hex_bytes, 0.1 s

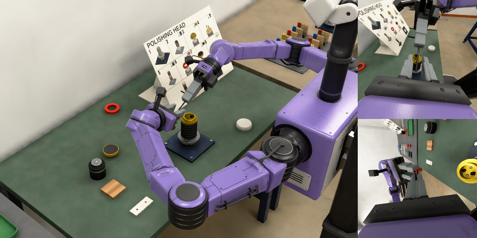R 38 970 1300, -57 42 -71, 13 89 43, 3. L 3 987 1253, 48 38 79, 81 16 -57, 25. Base. Camera 1215, 1 63 78, 100 -1 0

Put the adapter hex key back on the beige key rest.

800800800800800800FF2800800800800800800FF6800800800
